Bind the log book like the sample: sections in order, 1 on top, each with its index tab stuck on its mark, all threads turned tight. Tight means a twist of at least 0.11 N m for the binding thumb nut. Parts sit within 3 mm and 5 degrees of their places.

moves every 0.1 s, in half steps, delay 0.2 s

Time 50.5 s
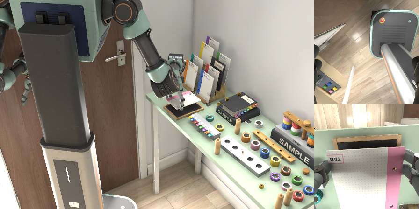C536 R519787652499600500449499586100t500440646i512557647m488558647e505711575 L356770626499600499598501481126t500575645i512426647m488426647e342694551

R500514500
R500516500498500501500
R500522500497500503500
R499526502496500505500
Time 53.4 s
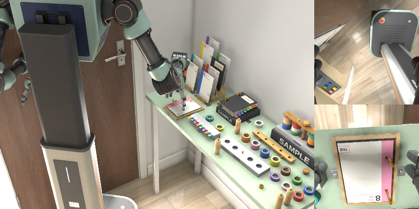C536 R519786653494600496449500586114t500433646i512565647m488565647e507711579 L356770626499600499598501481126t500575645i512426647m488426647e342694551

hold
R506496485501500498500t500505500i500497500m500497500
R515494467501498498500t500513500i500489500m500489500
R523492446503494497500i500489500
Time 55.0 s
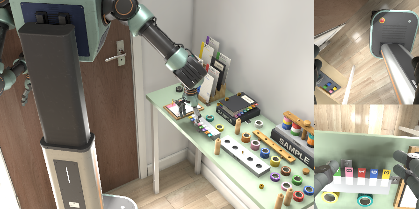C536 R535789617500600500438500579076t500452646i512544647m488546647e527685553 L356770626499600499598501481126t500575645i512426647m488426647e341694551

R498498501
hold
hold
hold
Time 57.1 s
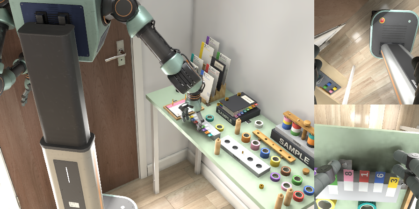C536 R538796619499600500438500578076t500453646i512546647m488546647e522692556 L356770626499600499598501481126t500575645i512426647m488426647e342694551

R489498470
R510498461
R527498455
R530500458
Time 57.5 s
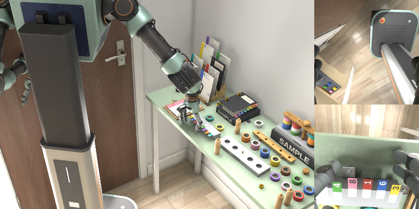C536 R536796615500600500438500578076t500453646i512546647m488546647e522691553 L356770626499600499598501481126t500575645i512426647m488426647e342694551

R525500478
R519498499
R514496508
R510498509
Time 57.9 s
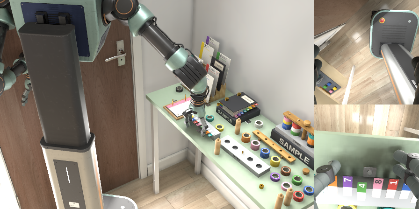C536 R542796608499600500438499578076t500453646i512546647m488546647e526684551 L356770626499600499598501481126t500575645i512426647m488426647e342694551

hold
R498500499
R486498492
R475496485
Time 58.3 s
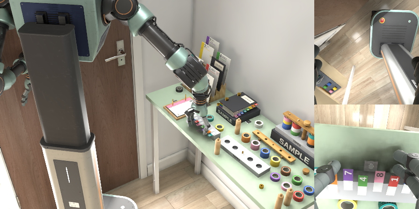C536 R544796609499600500438500578076t500453646i512546647m488546647e527685553 L356770626499600499598501481126t500575645i512426647m488426647e342694551

R478484488
R489470495
R496466501
R498470501
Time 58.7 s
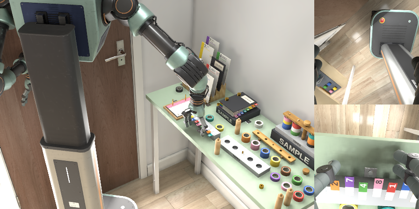C536 R541794607500600500438500578076t500453646i512546647m488546647e527682551 L356770626499600499598501481126t500575645i512426647m488426647e342694551

R498480501
hold
hold
R498498499
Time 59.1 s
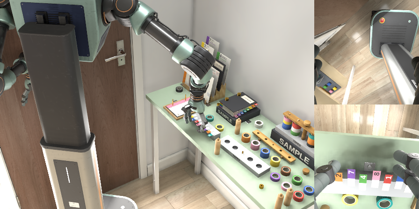C536 R540789607500600500438500578076t500453646i512546647m488546647e533675551 L356770626499600499598501481126t500575645i512426647m488426647e342694551

Rt500504497i500496496m500497498
R499498502501502498500t500509491i500488486m500489488
R501498502501506498500t500512486i500487484m500488487
R501498504501508498500t500512486i500489488m500488486
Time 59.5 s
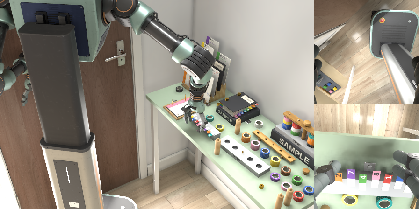C536 R540789607500600500438500578072t500455645i512543645m488545646e533674551 L356770626499600499598501481126t500575645i512426647m488426647e342694551

R502498507501510498500t500509491i500490495m500490492
R504496509501512498500t500506496i500489499m500490496
R505496512503516497500i500487500m500491499
R507496514503520497500t500503500i500488500m500488500
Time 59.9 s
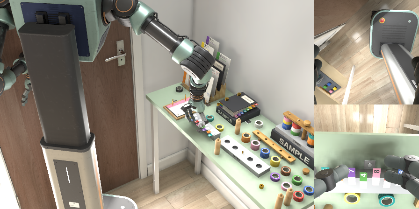C536 R541789608501600501443500582042t500469630i512528631m488529631e533675551 L356770626499600499598501481126t500575645i512426647m488426647e342694551

R507496514503520497500t500505500i500494500m500493500
R507496514503522497500t500506500i500496499m500495499
R507496514504522495500t500509500m500496499
R507496514504522495500t500501499i500498499m500498499
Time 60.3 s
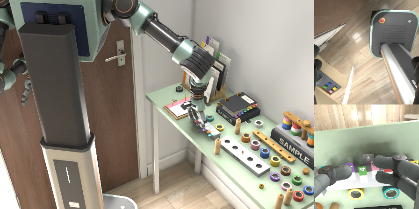C536 R543788611503600502455499589027t500474629i512516631m488518631e533675552 L356770626499600499598501481126t500575645i512426647m488426647e342694551

R506494516505522497500t500504498i500495498m500495498
R505496514503520497500t500504500i500499500m500498500
R505498512503520497500
R506506510503516497500t500505501
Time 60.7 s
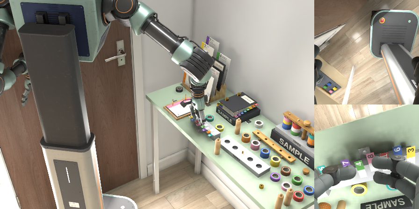C536 R545788614507600504470498595018t500479628i512514630m488515629e533676553 L356770626499600499598501481126t500575645i512426647m488426647e342694551

R504514509503512497500t500503498i500498499m500497499
R500520506t500502500i500501500m500500501
R499520502
R498516499500500500500t500500501
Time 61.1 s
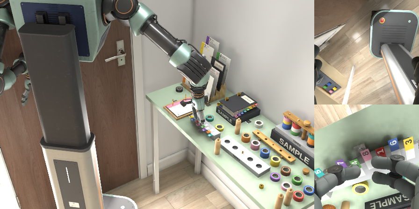C536 R546790616509599505480497598012t500484629i512513630m488513630e530680553 L356770626499600499598501481126t500575645i512426647m488426647e342694551

R498512499i500501501m500501500
R498506501
hold
hold
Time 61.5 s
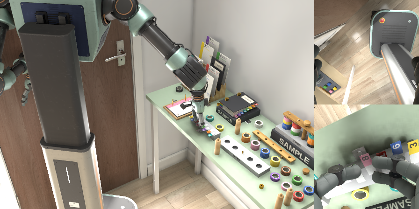C536 R546794616509599505481496598013t500484629i512515630m488514631e527685553 L356770626499600499598501481126t500575645i512426647m488426647e342694551

R500506500
R500514500
R500516500
R498514499
R498508501
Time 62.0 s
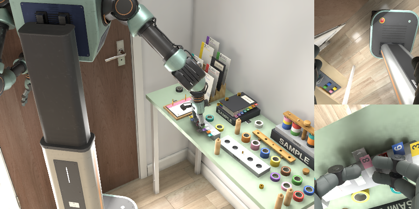C536 R546795616509599505481496598013t500484629i512515631m488515631e525687553 L356770626499600499598501481126t500575645i512426647m488426647e342694551

hold
R498500499
hold
Rm500502502
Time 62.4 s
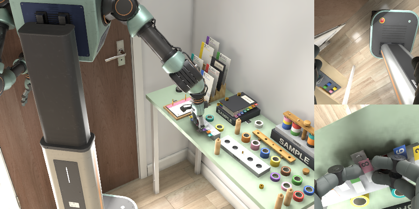C536 R546797616509599506481496598013t500484629i512515631m488514629e523689553 L356770626499600499598501481126t500575645i512426647m488426647e342694551

hold
Rt500502500i500498500m500500502
Rt500505500i500495500m500496501
Ri500495500
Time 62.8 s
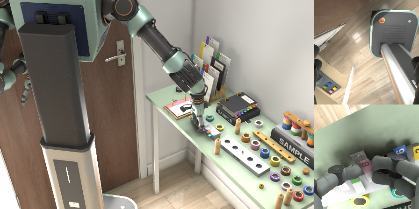C536 R546797616509599506481496598013t500484629i512515631m488514630e523689553 L356770626499600499598501481126t500575645i512426647m488426647e342694551

Rt500504500i500495500m500496501
Rt500498500i500495500m500496501
Ri500500499m500496501
Ri500500499m500496500
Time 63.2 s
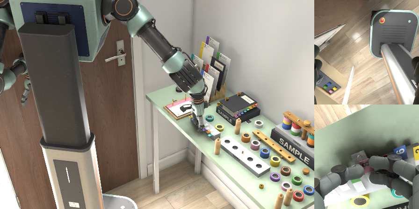C536 R546797616509599506481496598005t500488630i512511631m488510630e524689553 L356770626499600499598501481126t500575645i512426647m488426647e342694551

Rt500501500i500499499m500501500
Rt500503499i500497499m500500499
Rt500504498i500496499
Rm500499500
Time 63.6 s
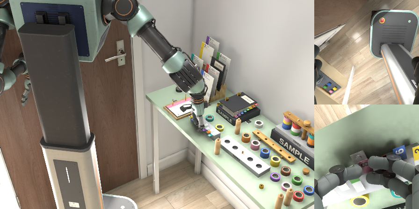C536 R546797616509599506481496598005t500486629i512510630m488506630e523689553 L356770626499600499598501481126t500575645i512426647m488426647e342694551

R500492500
R500482500
R494478507500490500500t500502499i500497499
R486478515500474500500
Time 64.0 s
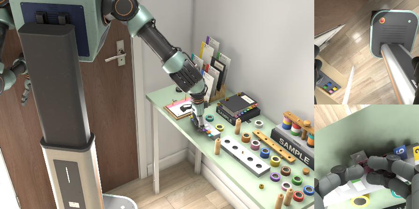C536 R546797616509599505481496598002t500488628i512509630m488506629e524689553 L356770626499600499598501481126t500575645i512426647m488426647e342694551

R477486523500460500500
R471494530500448500500
R468498533500442500500
R468498533500442500500
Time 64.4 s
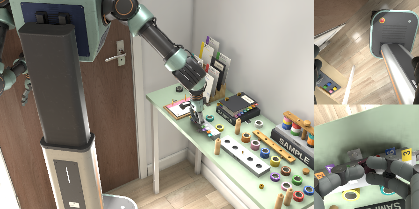C536 R544793619508599507464496593001t500488629i512508630m488506629e526687553 L356770626499600499598501481126t500575645i512426647m488426647e342694551

R470498533500442500500
R469500531500440500500
R469500531500442500500
R471500531500442500500
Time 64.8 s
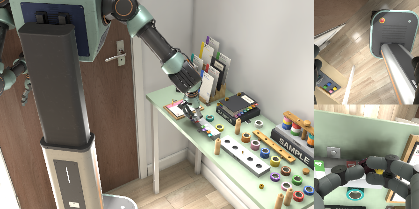C536 R538793625505599509433496574001t500488629i512508630m488506629e522692555 L356770626499600499598501481126t500575645i512426647m488426647e342694551

R470500533498442499500
R470500533500442500500
R471500531500444500500
R472500528500446500500
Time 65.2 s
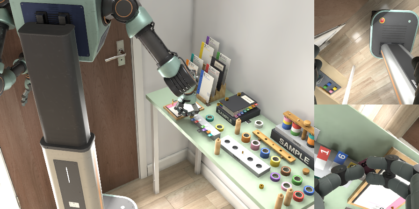C536 R531793632500599510406497534001t500488629i512508630m488506629e518697558 L356770626499600499598501481126t500575645i512426647m488426647e342694551

R477512523500460500500
R489530511500480500500
R495530503
hold
